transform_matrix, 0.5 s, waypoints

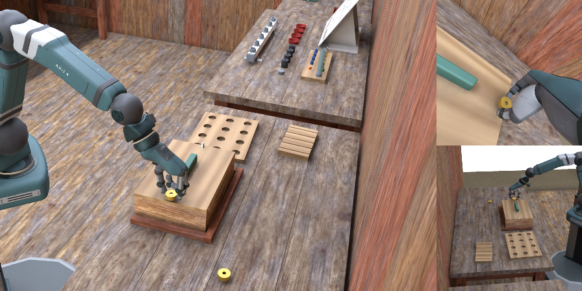R 389 -431 105, 0 0 -100, 59 -81 0, 18, tips 17 24 124, 15 69 125, 6 45 69. Base. Camera 16 -1313 858, 41 73 -54, 89 -46 6
matrix: 0.811 0.585 0.000 0.389 0.585 -0.811 -0.001 -0.431 -0.001 0.001 -1.000 0.105; gripper: 0.018; thumb: 0.017 0.024 0.124; index: 0.015 0.069 0.125; middle: 0.006 0.045 0.069
base: 0.000 0.000 0.000

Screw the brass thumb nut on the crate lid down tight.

matrix: 0.811 0.584 -0.001 0.389 0.584 -0.811 -0.001 -0.432 -0.002 0.000 -1.000 0.104; gripper: 0.006; thumb: -0.002 0.033 0.124; index: 0.032 0.061 0.125
